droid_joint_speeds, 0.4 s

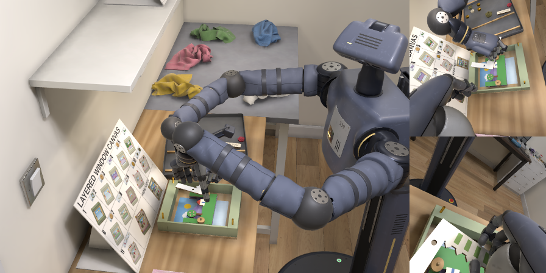R joints 85 17 -89 65 122 -96 -101, 513 -47 122, -1 0 -100, -87 49 1, 14, tips 18 27 107, 17 65 108, 7 45 63, -10 43 56, -22 42 51. L joints 101 36 -78 71 113 -96 -35, 561 187 311, -17 20 -97, -19 95 23, 96, tips 15 12 123, 21 -106 124, 4 -106 125, -13 -107 122, -28 -104 102. Torso joints 659. Base. Camera 653 1139 1165, -9 -81 -59, -99 13 -2

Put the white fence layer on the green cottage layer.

[-0.05, -0.34, -0.06, -0.29, -0.10, -0.20, -0.46, 1.00, 0.000, 0.000, 0.000, 0.000, 0.000, 0.000, 0.000, 0.000, 0.000, 0.000, 0.000, 0.000, 0.000, 0.000, 0.000, 0.00, 0.00, 0.00, 0.00, 0.00, 0.00, 0.00, 0.00, 0.000, 0.000, 0.000, 0.000, 0.000, 0.000, 0.000, 0.000, 0.000, 0.000, 0.000, 0.000, 0.000, 0.000, 0.000, 0.001, 0.000, 0.000, 0.000]
